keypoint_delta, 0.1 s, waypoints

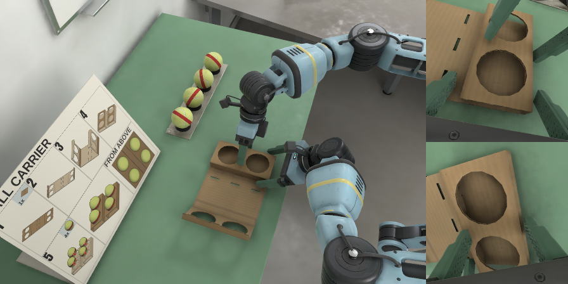R 86 865 609, -10 96 -27, 34 28 90, 70. L 148 880 569, -70 66 27, 34 -2 94, 103. Base. Camera 904, 0 80 60, 100 1 0

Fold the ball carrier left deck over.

R499499498502504504502501505 L499488500502500500502501499 B500500500
